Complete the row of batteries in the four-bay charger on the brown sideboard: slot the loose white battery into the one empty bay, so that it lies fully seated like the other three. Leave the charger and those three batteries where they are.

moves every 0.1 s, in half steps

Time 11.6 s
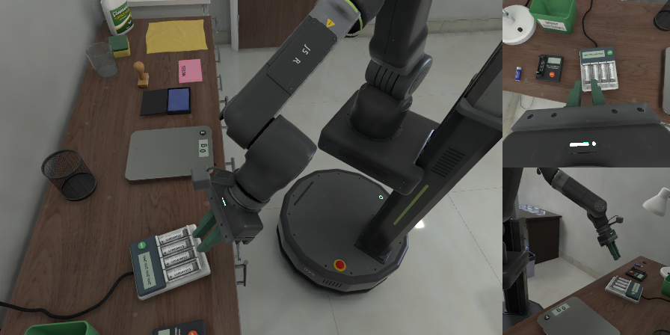C553 R479626305444580478462500593018e554521378

hold
hold
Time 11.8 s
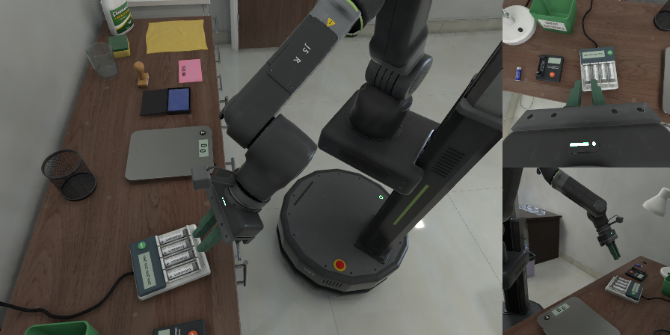C553 R480626304444580478462500593018e554521378

hold
hold
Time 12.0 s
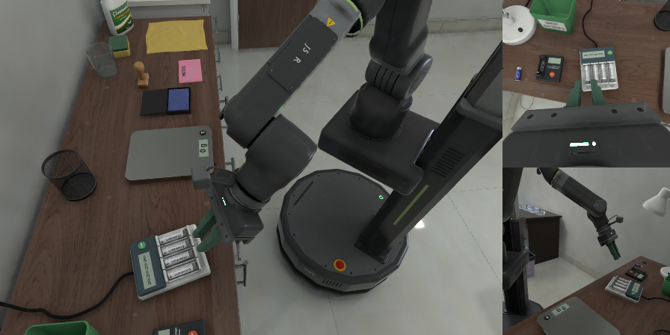C553 R480626304444580478462500593018e554521378

hold
hold
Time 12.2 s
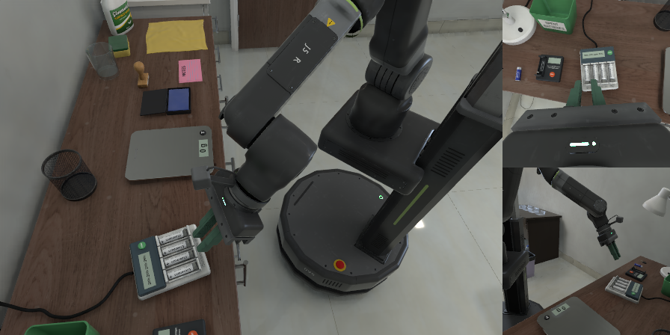C553 R479626304444580478462500593018e554521378

hold
hold
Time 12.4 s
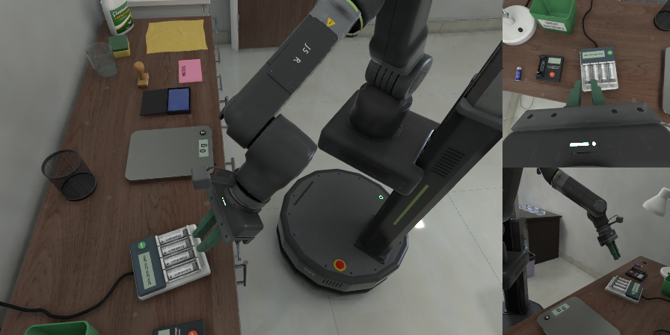C553 R479626304444580478462500593018e554521378

done
